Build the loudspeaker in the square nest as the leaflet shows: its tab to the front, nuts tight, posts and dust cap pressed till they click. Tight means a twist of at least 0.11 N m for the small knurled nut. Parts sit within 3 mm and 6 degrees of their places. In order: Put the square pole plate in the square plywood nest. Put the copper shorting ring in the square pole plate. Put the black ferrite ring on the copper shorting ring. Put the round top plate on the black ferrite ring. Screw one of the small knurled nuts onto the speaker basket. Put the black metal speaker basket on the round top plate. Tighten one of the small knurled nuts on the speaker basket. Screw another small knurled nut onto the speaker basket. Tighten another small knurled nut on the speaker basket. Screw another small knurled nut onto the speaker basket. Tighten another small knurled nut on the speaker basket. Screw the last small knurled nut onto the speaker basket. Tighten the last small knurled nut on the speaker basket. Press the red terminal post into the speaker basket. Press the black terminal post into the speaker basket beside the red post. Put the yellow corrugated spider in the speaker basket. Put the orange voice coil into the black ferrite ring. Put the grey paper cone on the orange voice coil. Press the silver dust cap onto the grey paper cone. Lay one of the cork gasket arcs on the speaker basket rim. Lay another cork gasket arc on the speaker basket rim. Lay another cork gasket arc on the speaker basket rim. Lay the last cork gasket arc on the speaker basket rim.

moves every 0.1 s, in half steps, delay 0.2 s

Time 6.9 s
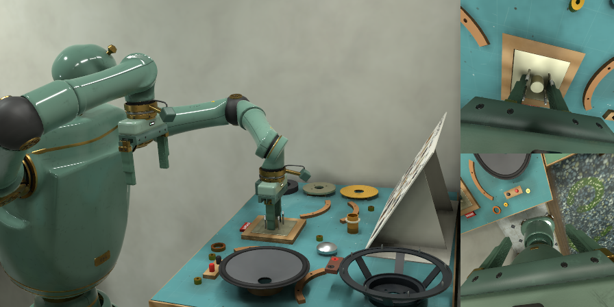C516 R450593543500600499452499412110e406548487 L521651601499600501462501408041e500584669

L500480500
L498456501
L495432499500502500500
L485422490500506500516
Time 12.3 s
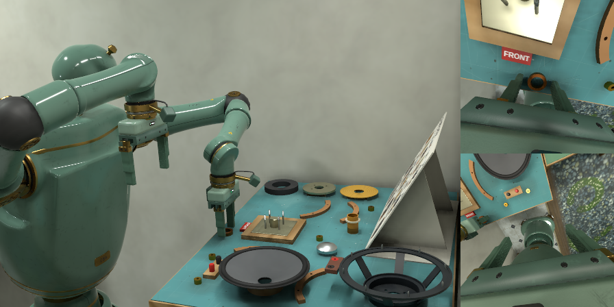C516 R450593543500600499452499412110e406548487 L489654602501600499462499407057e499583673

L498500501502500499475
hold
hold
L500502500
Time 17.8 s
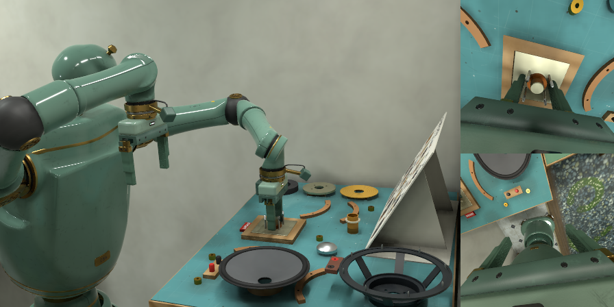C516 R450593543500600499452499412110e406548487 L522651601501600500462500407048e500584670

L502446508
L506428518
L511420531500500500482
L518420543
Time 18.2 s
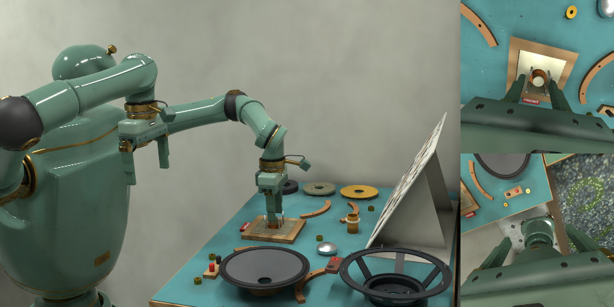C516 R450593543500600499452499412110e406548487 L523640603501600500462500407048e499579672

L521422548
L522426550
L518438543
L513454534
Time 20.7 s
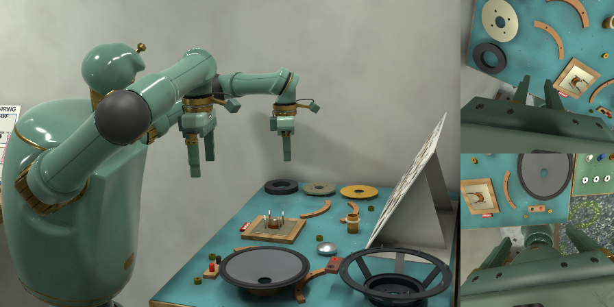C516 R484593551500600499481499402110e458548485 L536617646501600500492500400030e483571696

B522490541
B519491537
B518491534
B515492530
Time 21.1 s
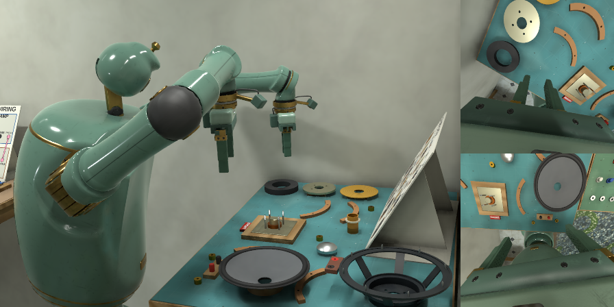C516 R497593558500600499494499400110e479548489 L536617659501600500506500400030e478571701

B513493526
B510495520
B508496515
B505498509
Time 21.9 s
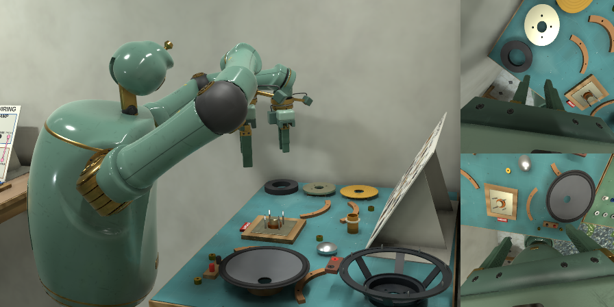C516 R505593563500600499502499400110e494548493 L535617667501600500514500401030e473571704

hold
hold
L497504502
L495522515
L493544532
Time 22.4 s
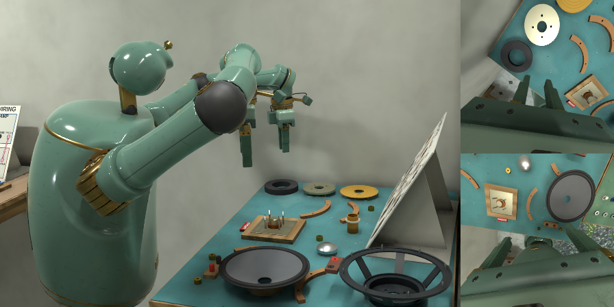C516 R505593563500600499502499400110e494548493 L535617667501600500514500401030e473571705

L490566550500498500500
L486580562
L486586566500498500500
L486582562
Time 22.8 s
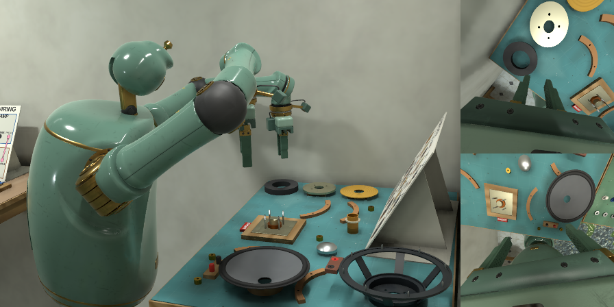C516 R505593563500600499502499400110e494548493 L534627674501600500515500401030e468578709

L487566549500498500500
L491548536
L495526519
hold
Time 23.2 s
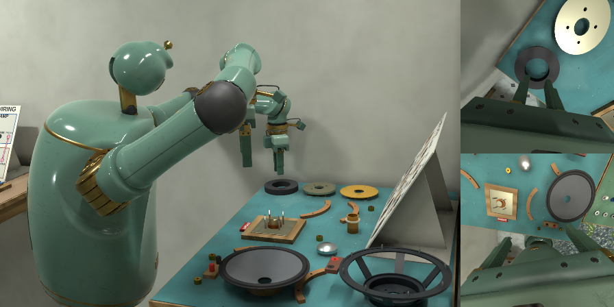C516 R505593563500600499502499400110e494548493 L531643687500600500516500401030e463584712

hold
hold
hold
hold
hold
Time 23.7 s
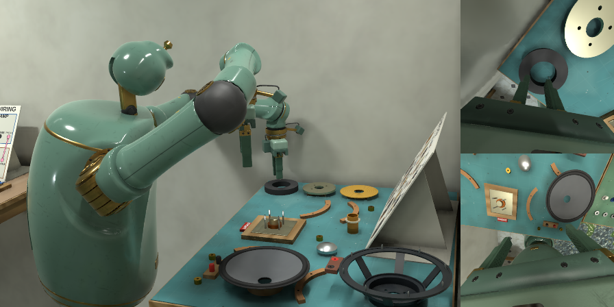C516 R505593563500600499502499400110e494548493 L531644688501600500516500401030e463585713

L507514491
L512528486500502500500
L512534486
L507532491
L502522496
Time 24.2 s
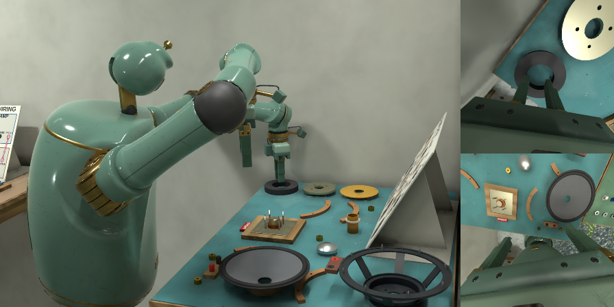C516 R505593563500600499502499400110e494548493 L534650686500600500515500401030e465586711

L499514498
L499506498
L499502498499500498512
hold
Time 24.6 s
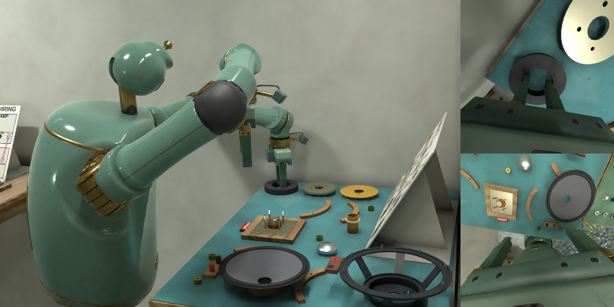C516 R505593563500600499502499400110e494548493 L534652685501600500515500401030e466587711

hold
hold
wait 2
L498478501
L500450500
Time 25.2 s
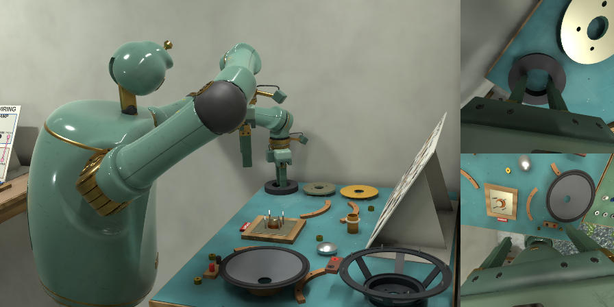C516 R505593563500600499502499400110e494548493 L534652685501600500515500401039e466587711

L501416497
L497404488502502499500
L494428455502508499500
L491464417500516500500e524476486
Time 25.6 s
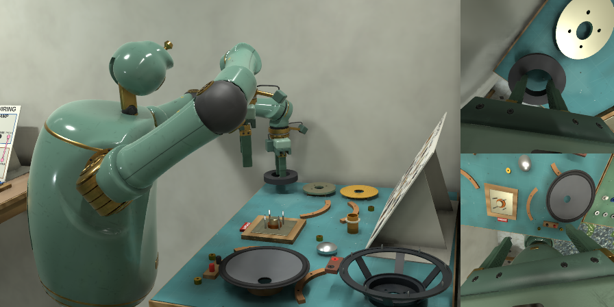C516 R505593563500600499502499400110e494547493 L533638685501600500514500401039e465583711

L488488393500520500500e535476477
L486494390500520500500
L483494389499520498500
L481498390500520500500
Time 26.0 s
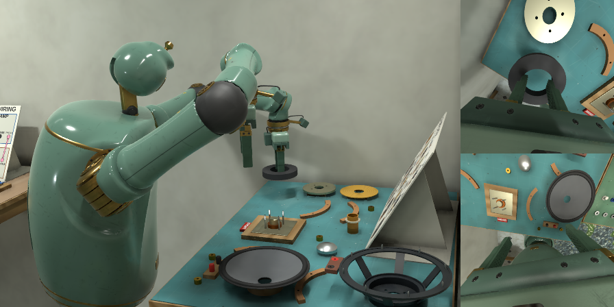C516 R505593563500600499502499400110e494547493 L532634665501600500502500400039e471578707

L486498390498520501500
L486496390498520501500
L484496391500520500500
L485496388499520498500
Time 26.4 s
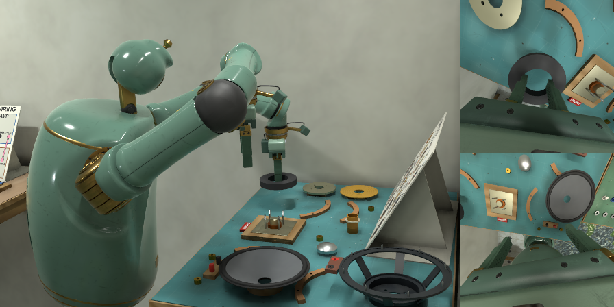C516 R505593563500600499502499400110e494547493 L528634642501600500487500401039e482576699

L486498390499518498500
L485498393498518501500
L486500397498520501500
L488504405500518500500
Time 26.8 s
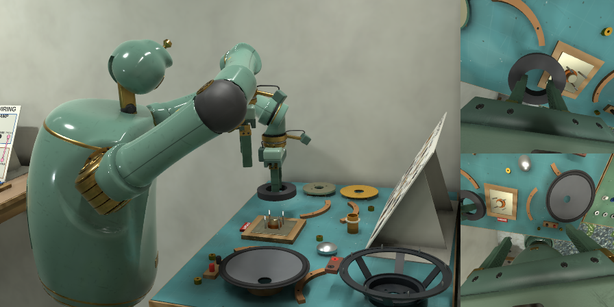C516 R505593563500600499502499400110e494547493 L525634619501600500474500403039e494574685

L490510424499514498500
L492512447499508498500
L495508473
L498502492498502501500
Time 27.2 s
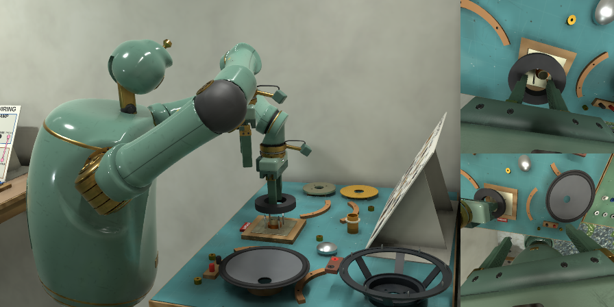C516 R505593563500600499502499400110e494547493 L523636602501600500464500407039e501574672

hold
hold
hold
hold
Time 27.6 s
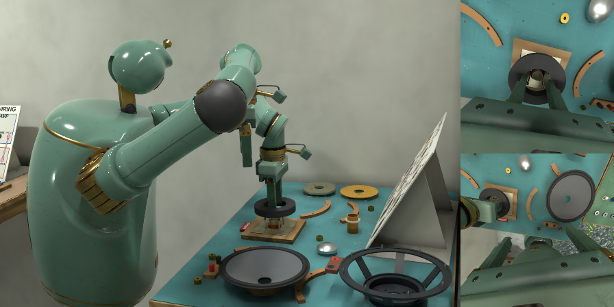C516 R505593563500600499502499400110e494547493 L523637601500600499463499407039e501574671

hold
L496504500
L495510499503500501500
L495512499
L497508499
L498506501
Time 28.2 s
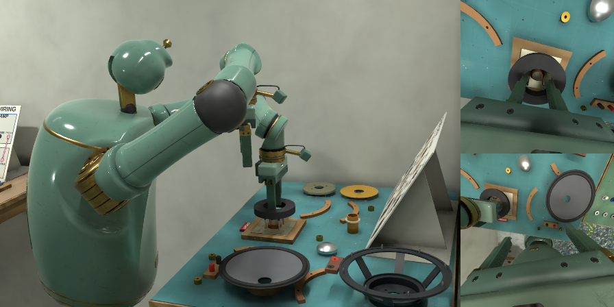C516 R505593563500600499502499400110e494547493 L522639601500600500463500407039e502575671

hold
hold
hold
L499512498
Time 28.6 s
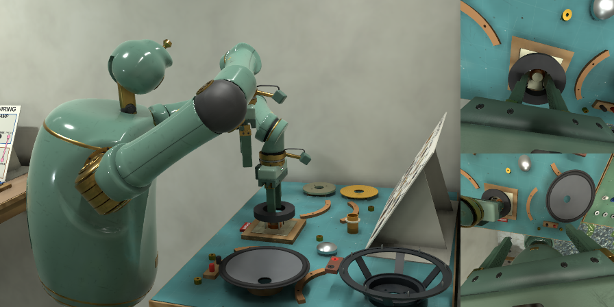C516 R505593563500600499502499400110e494547493 L522640601500600500463500407039e502576671

L497528499
L498536501
L498532501
L498524501501500502500
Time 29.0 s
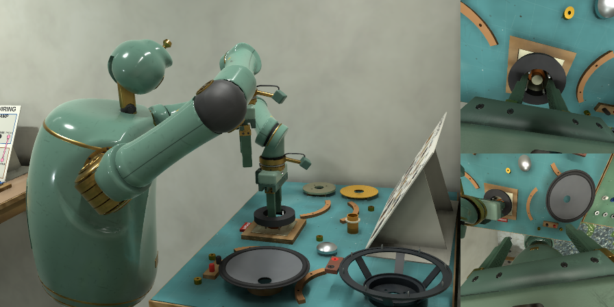C516 R505593563500600499502499400110e494547493 L522646601500600500463500407039e502579670

L498516501
hold
L497504499
hold
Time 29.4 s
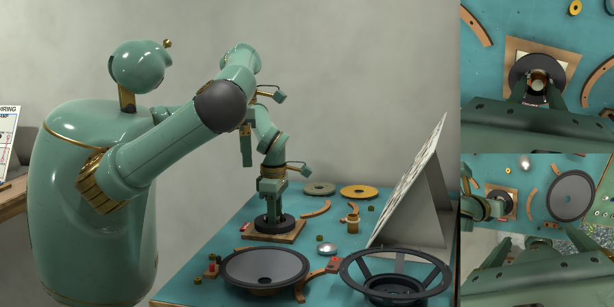C516 R505593563500600499502499400110e494547493 L522648601499600500463500407039e503581670

hold
L497504499500500500492
hold
L500502500
hold
L500488500
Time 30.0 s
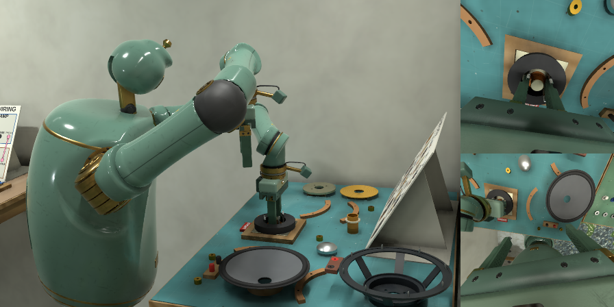C516 R505593563500600499502499400110e494547493 L522649601499600500463500407031e503582670

L498464501
L506450515500500500540
L523450542500498500540
L539466570500494500540
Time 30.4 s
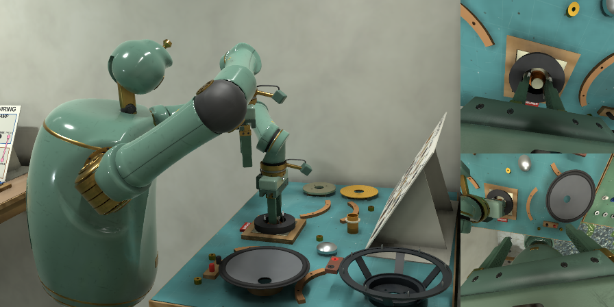C516 R505593563500600499502499400110e494547493 L522644602499600500463500407031e502577671

L546484586500492500540
L551496593502492499538
L553502597501492497500
L553506597499494498500
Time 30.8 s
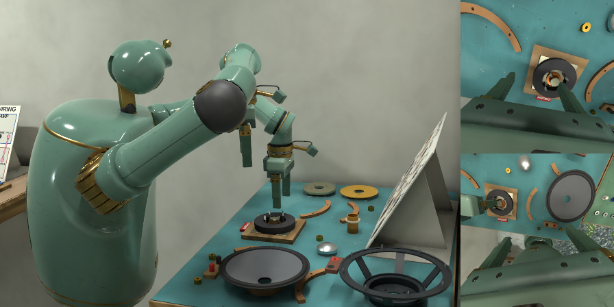C516 R505593563500600499502499400110e494547493 L531637617499600500467500406110e496576682

L554508598500492500500
L553508597502492499500
L552506595501492497500
L554508596501492497500
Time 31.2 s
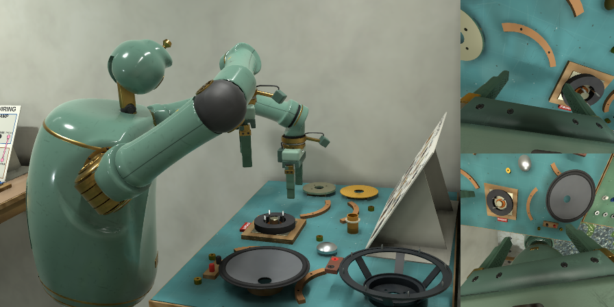C516 R505593563500600499502499400110e494547493 L542638637500600499472499404110e491580690

L555508597502492499500
L553508594502494499500
L550512589501494497500
L543516577501494497500
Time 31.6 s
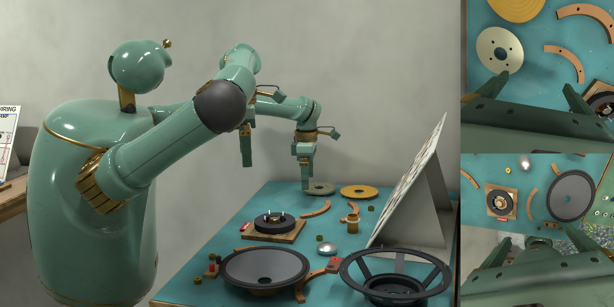C516 R505593563500600499502499400110e494547493 L555640660500600500478499403110e489583692

L533518560501494497500
L520514534
L507508512
hold
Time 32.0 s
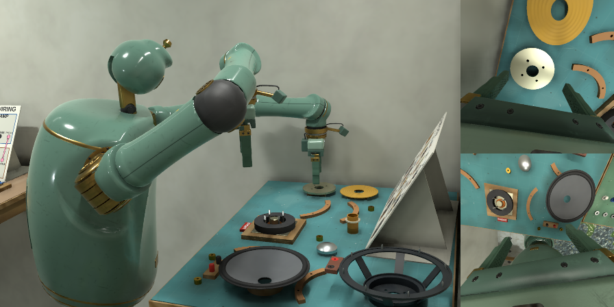C516 R505593563500600499502499400110e494547493 L562643673501600499481499402110e491586691

hold
hold
hold
hold
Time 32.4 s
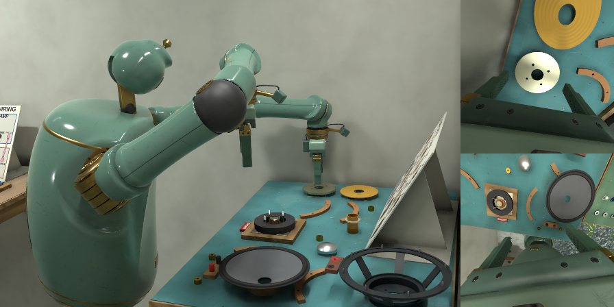C516 R505593563500600499502499400110e494547493 L562643673501600500481500402110e491586691

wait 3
L500500500
hold
hold
L499500498
hold
L499504498
L500518500
L500534500
L500540500
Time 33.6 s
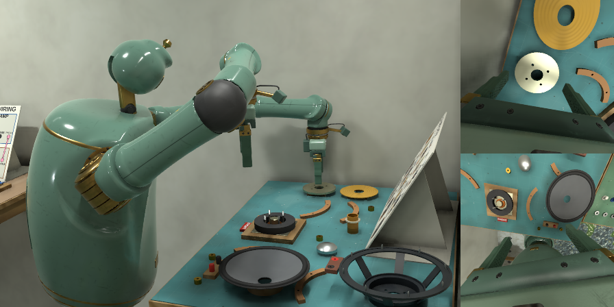C516 R505593563500600499502499400110e494547493 L563644673501600500481500402110e491587690

L499538498500498500500
L497526499
L498514501
L498506501
